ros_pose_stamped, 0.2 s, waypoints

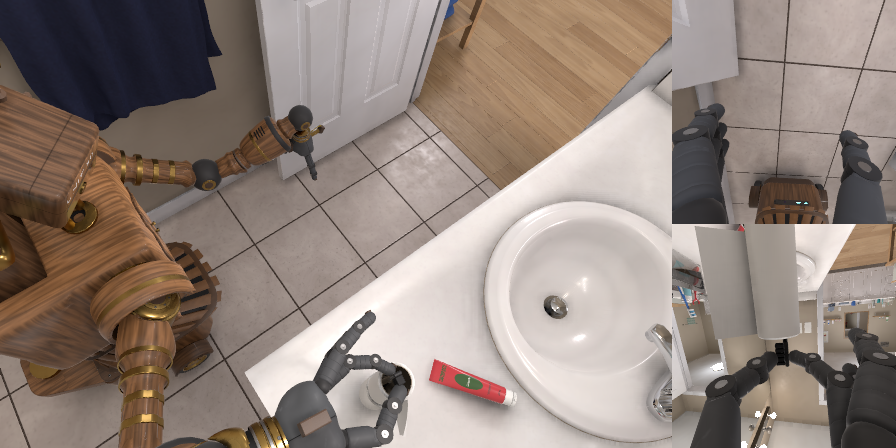R 335 -650 1106, 97 -16 -20, 17 99 0, 12, tips 0 -16 144, 23 78 145, 0 13 146, -23 78 145. L 679 82 420, 0 0 -100, 0 -100 0, 126, tips 0 76 145, 23 -74 147, 0 -74 147, -23 -74 147. Camera 231 -632 1654, 29 32 -90, 81 -59 5
right_pose: {position: {x: 0.3354, y: -0.6496, z: 1.1061}, orientation: {x: 0.065, y: 0.771, z: -0.052, w: 0.631}}
right_gripper: {position: 0.0115}
right_thumb: {thumb_x: 0.0000, thumb_y: -0.0163, thumb_z: 0.1440}
right_index: {index_x: 0.0230, index_y: 0.0783, index_z: 0.1447}
right_middle: {middle_x: 0.0000, middle_y: 0.0129, middle_z: 0.1460}
right_ring: {ring_x: -0.0230, ring_y: 0.0780, ring_z: 0.1453}
left_pose: {position: {x: 0.6794, y: 0.0817, z: 0.4203}, orientation: {x: -1.000, y: -0.001, z: 0.001, w: 0.000}}
left_gripper: {position: 0.1261}
left_thumb: {thumb_x: 0.0000, thumb_y: 0.0758, thumb_z: 0.1449}
left_index: {index_x: 0.0230, index_y: -0.0741, index_z: 0.1465}
left_middle: {middle_x: 0.0000, middle_y: -0.0741, middle_z: 0.1465}
left_ring: {ring_x: -0.0230, ring_y: -0.0741, ring_z: 0.1465}

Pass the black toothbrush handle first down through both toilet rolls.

right_pose: {position: {x: 0.3347, y: -0.6497, z: 1.0967}, orientation: {x: 0.065, y: 0.771, z: -0.052, w: 0.631}}
right_gripper: {position: 0.0000}
right_thumb: {thumb_x: 0.0000, thumb_y: -0.0016, thumb_z: 0.1382}
right_index: {index_x: 0.0230, index_y: 0.0785, index_z: 0.1446}
right_middle: {middle_x: 0.0000, middle_y: -0.0094, middle_z: 0.1350}
right_ring: {ring_x: -0.0230, ring_y: 0.0779, ring_z: 0.1454}
left_pose: {position: {x: 0.6797, y: 0.0820, z: 0.4109}, orientation: {x: -1.000, y: 0.000, z: 0.000, w: 0.000}}
